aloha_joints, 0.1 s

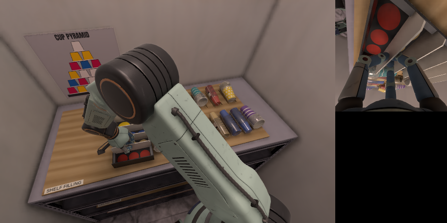R joints -31 38 102 -28 45 65, 443 190 84, 6 -30 -95, 98 -18 12, 0, tips 0 -13 145, 5 1 146, -5 1 146. Torso joints 307. Base. Camera 40 177 737, 59 -28 -75, -43 -90 0
[-0.543, 0.671, 1.773, -0.496, 0.785, 1.131, 0.00, 0.000, -0.013, 0.145, 0.005, 0.001, 0.146, -0.005, 0.001, 0.146, 0.307, 0.000, 0.000, 0.000]

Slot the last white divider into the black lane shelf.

[-0.539, 0.681, 1.782, -0.504, 0.758, 1.141, 0.14, 0.000, 0.005, 0.135, -0.021, -0.012, 0.125, 0.021, -0.012, 0.125, 0.307, 0.000, 0.000, 0.000]
